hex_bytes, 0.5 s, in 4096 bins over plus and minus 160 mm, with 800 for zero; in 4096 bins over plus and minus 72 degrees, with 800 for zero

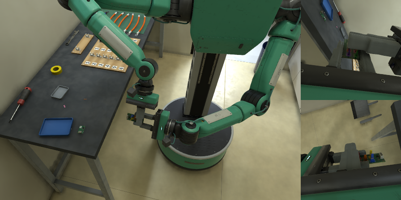R -41 702 492, -15 86 -48, -95 1 31, 0. L -50 719 521, -95 1 31, 15 -87 47, 29. Camera 1679, 0 76 65, 100 0 0

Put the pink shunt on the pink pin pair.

9479797FF800800800FFF800800800800800800FFF
